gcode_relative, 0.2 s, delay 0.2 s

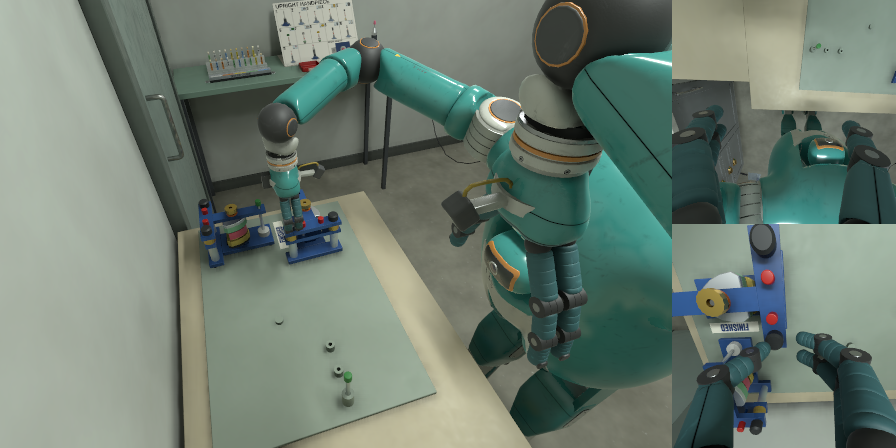R 480 -320 148, 0 -1 -100, -1 100 -1, 28, tips 0 -24 147, 12 21 147, -12 22 147. L 343 146 406, 0 0 -100, 0 -100 0, 126, tips 0 75 145, 12 -74 147, -12 -74 147. Base. Camera 564 336 707, -21 -72 -66, -95 30 -2

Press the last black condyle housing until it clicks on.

T1 G91 G1 X-0.3 Y-1.3 Z-10.6 A0.0 B0.0 C0.0 S27.3
T1 M100 (thumb) 0.0 0.7 -1.1
